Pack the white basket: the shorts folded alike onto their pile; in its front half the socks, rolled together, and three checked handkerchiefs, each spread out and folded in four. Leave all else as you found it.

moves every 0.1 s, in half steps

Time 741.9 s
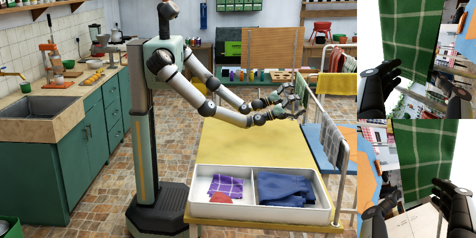C522 R660659697590459484460409507065t500458645i523541647m500541647r477541647e530657689 L669658751590460484540591493066t500542645i523459647m500459647r477459647e550659806

R497486500 L498486501
R497486500 L498486501e510492502
R497486500 L498486501
R497488500 L500486500
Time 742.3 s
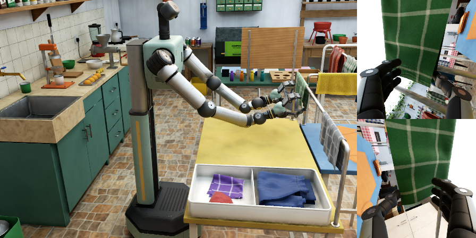C522 R660657697590459484460409507065t500458645i523541647m500541647r477541647e530657686 L669655751590460484540591493066t500542645i523459647m500459647r477459647e551658808

R500488500 L499488498
R503490500 L499488498
R504490499 L500490500
R506490498 L501490502
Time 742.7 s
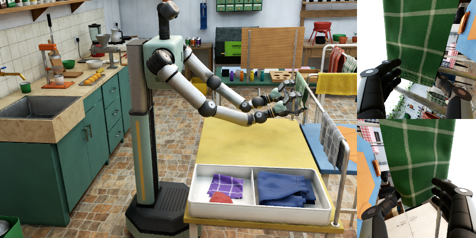C522 R662655697590459484460409507065t500458645i523541647m500541647r477541647e531656686 L670654751590460484540591493066t500542645i523459647m500459647r477459647e551657809

R506492498 L500492500
L500494500
hold
hold
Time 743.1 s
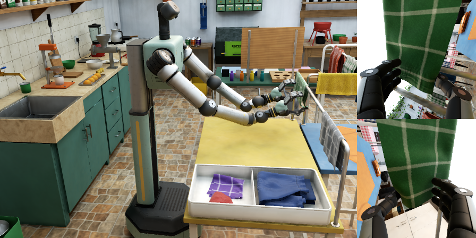C522 R663655696590459484460409507065t500458645i523541647m500541647r477541647e532656687 L670653751590460484540591493066t500542645i523459647m500459647r477459647e552657809

hold
hold
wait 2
R494496499
hold
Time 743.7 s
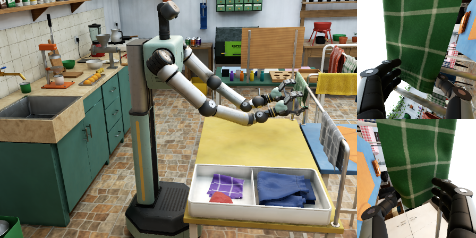C522 R662655696590459484460409507065t500458645i523541647m500541647r477541647e531656687 L670653751590460484540591493066t500542645i523459647m500459647r477459647e552657809

hold
hold
R491496502e505496496 L491496502
R485496504e497498490 L484496503
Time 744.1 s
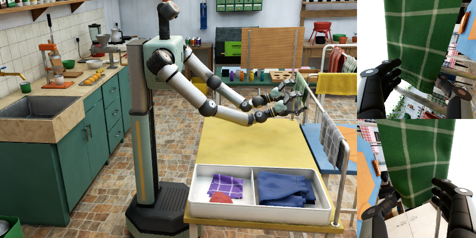C522 R662655697590459485460409507065t500458645i523541647m500541647r477541647e531656685 L669653751590460484540591493066t500542645i523459647m500459647r477459647e552657809

R483496504 L483498504
R481496502500500500500 L483498504
R483498504 L483498504497500500500
R484498503 L484496503
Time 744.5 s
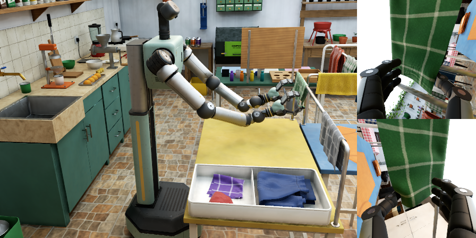C522 R658655697590459485460409507065t500458645i523541647m500541647r477541647e529657682 L666653752590459485540591492066t500542645i523459647m500459647r477459647e550659812

R484496503 L484496503
R484496503 L484496503
R484496503500500500500 L484496503
R484496503 L484494503
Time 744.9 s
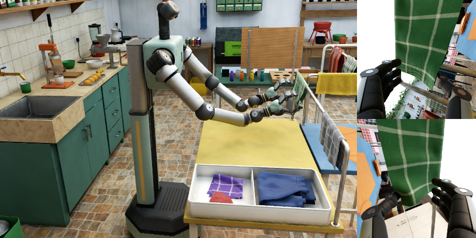C522 R655654698590459484460409507065t500458645i523541647m500541647r477541647e527658679 L663652752590459485540591492066t500542645i523459647m500459647r477459647e549660815

R484496503 L483494504
R486494501 L483494504
R486494501 L484494503
R487494503 L487494503
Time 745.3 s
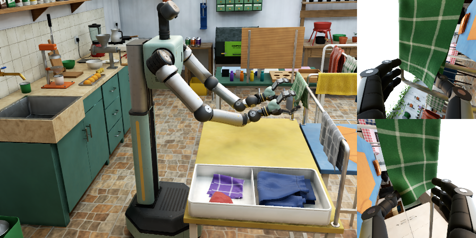C522 R653654698590459484460409507065t500458645i523541647m500541647r477541647e525659677 L660652753590459485540591492066t500542645i523459647m500459647r477459647e548661818

R491496502 L491496502
L494498502
hold
hold
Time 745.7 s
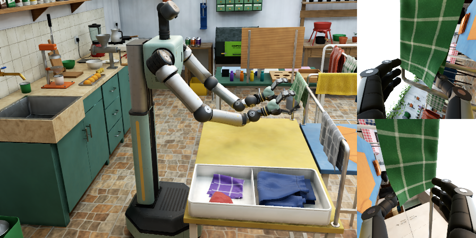C522 R652654698590459484460409507065t500458645i523541647m500541647r477541647e525660676 L659652753590459485540591492066t500542645i523459647m500459647r477459647e547661818

hold
hold
L499496498
hold
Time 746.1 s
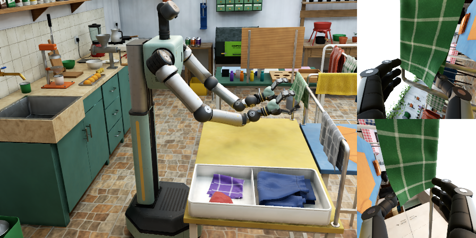C522 R652654698590459484460409507065t500458645i523541647m500541647r477541647e525660677 L659651753590459485540591492066t500542645i523459647m500459647r477459647e547661818

hold
L498498501
hold
hold
